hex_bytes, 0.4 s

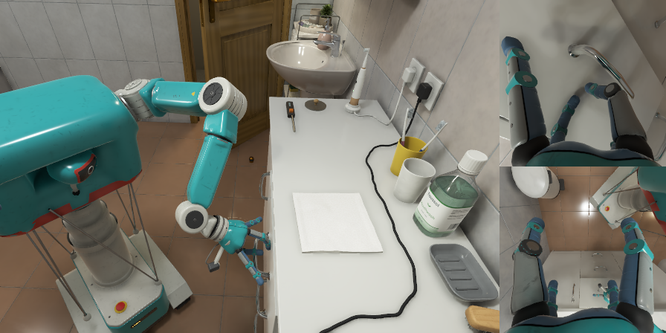R -481 374 282, 0 100 0, 73 0 68, 126, tips 0 -73 123, 72 0 123, 0 72 123, -72 0 123. L 46 651 439, 81 58 -2, -58 81 1, 16, tips 0 14 123, 93 0 111, 0 -16 123, -95 0 110. Camera 1402, 1 64 77, 100 -2 0

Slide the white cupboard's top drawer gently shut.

8008008008008008000008008008008008008008008008008008008007FB7638DC800800800D56800800800800800800800819805800800800
